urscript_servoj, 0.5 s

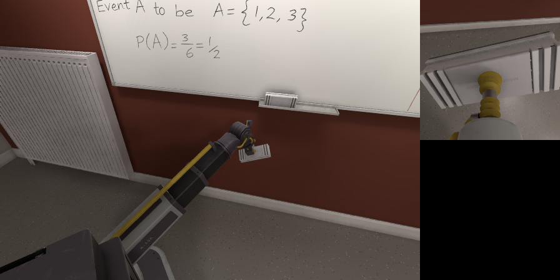R joints 79 112 100 100 1 -77 -44, 187 -730 679, 12 -57 -82, -60 -69 40, 0. Torso joints 81. Camera -336 -192 1275, 70 -41 -59, -51 -86 0
servoj([1.3874, 1.9552, 0.100, 0.100, 0.0108, -1.3379, -0.7732])
rq_move(255)
set_torso([0.081])

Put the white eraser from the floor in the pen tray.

servoj([1.5103, 2.0299, 0.139, 0.139, 0.1615, -1.3401, -0.6888])
